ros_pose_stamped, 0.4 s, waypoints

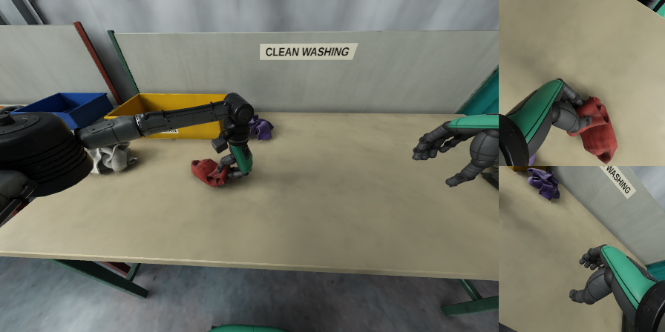R 440 -359 1001, 0 1 -100, 100 10 0, 59, tips 15 10 124, 21 84 126, 4 84 126, -12 85 122, -28 87 109. L 539 101 857, 17 63 -75, 19 73 66, 10, tips 16 -26 125, 22 -51 126, 4 -51 126, -12 -48 122, -28 -90 109. Base. Head 3 32. Camera 177 4 1234, 73 4 -68, 5 -100 -1
right_pose: {position: {x: 0.4401, y: -0.3590, z: 1.0010}, orientation: {x: -0.672, y: -0.740, z: -0.002, w: 0.005}}
right_gripper: {position: 0.0595}
right_thumb: {thumb_x: 0.0147, thumb_y: 0.0095, thumb_z: 0.1244}
right_index: {index_x: 0.0209, index_y: 0.0842, index_z: 0.1255}
right_middle: {middle_x: 0.0040, middle_y: 0.0839, middle_z: 0.1256}
right_ring: {ring_x: -0.0122, ring_y: 0.0855, ring_z: 0.1219}
right_little: {little_x: -0.0278, little_y: 0.0866, little_z: 0.1090}
left_pose: {position: {x: 0.5391, y: 0.1011, z: 0.8573}, orientation: {x: 0.122, y: 0.928, z: 0.348, w: 0.047}}
left_gripper: {position: 0.0103}
left_thumb: {thumb_x: 0.0157, thumb_y: -0.0258, thumb_z: 0.1252}
left_index: {index_x: 0.0215, index_y: -0.0508, index_z: 0.1257}
left_middle: {middle_x: 0.0044, middle_y: -0.0514, middle_z: 0.1259}
left_ring: {ring_x: -0.0124, ring_y: -0.0480, ring_z: 0.1218}
left_little: {little_x: -0.0279, little_y: -0.0904, little_z: 0.1088}
base: {forward: 0.0000, left: 0.0000, turn_left: 0.000}
head: {pan: 0.050, tilt: 0.550}

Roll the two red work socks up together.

right_gripper: {position: 0.0593}
right_thumb: {thumb_x: 0.0148, thumb_y: 0.0097, thumb_z: 0.1245}
right_index: {index_x: 0.0210, index_y: 0.0840, index_z: 0.1255}
right_middle: {middle_x: 0.0040, middle_y: 0.0840, middle_z: 0.1256}
right_ring: {ring_x: -0.0122, ring_y: 0.0853, ring_z: 0.1219}
left_pose: {position: {x: 0.5392, y: 0.1018, z: 0.8597}, orientation: {x: 0.123, y: 0.937, z: 0.324, w: 0.043}}
left_gripper: {position: 0.0005}
left_thumb: {thumb_x: 0.0164, thumb_y: -0.0426, thumb_z: 0.1210}
left_index: {index_x: 0.0205, index_y: -0.0429, index_z: 0.1234}
left_middle: {middle_x: 0.0047, middle_y: -0.0477, middle_z: 0.1243}
left_ring: {ring_x: -0.0121, ring_y: -0.0473, ring_z: 0.1216}
left_little: {little_x: -0.0278, little_y: -0.0906, little_z: 0.1089}
base: {forward: 0.0000, left: -0.0002, turn_left: 0.000}
